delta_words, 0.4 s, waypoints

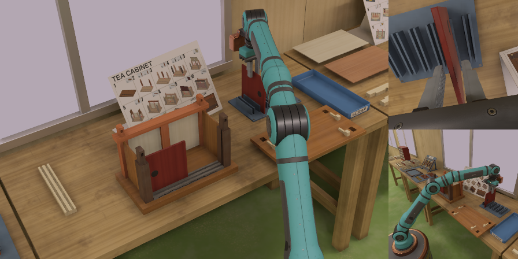R 181 1078 1819, 0 100 0, -85 0 -52, 24. Base. Camera 2042, -3 59 80, 100 5 0

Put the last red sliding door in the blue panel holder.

R left 24 up 56 near 47 cw 10 B500500500
